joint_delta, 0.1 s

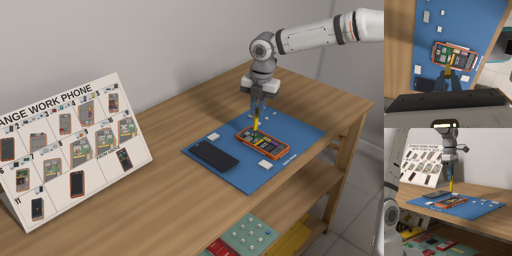R joints 3 22 92 0 66 85, 595 -25 136, 0 0 -100, -100 -3 0, 13. Torso joints 347. Camera 306 948 775, 39 -72 -58, -88 -47 0

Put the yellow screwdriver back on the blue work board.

R499502504500495601494
